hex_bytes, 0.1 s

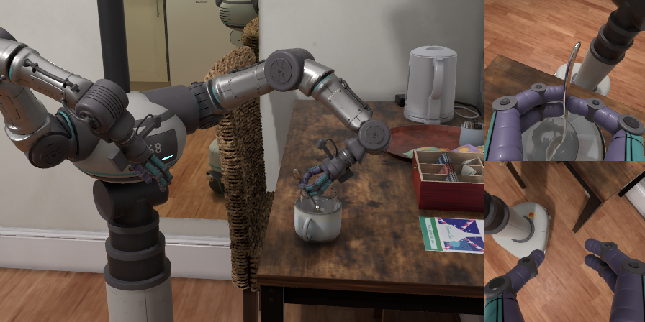R -152 411 1007, 37 86 34, 74 -6 -67, 32, tips 0 -22 97, 8 22 96, -8 22 97. L 107 496 1158, -82 57 -10, -17 -7 98, 0, tips 0 7 83, 8 -4 86, -8 -4 86. Camera 600, -1 35 94, 100 2 0

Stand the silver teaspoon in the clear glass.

8008008008008008009B8800800800800800800800800800800800800800800800FFF800800800800800800800800800
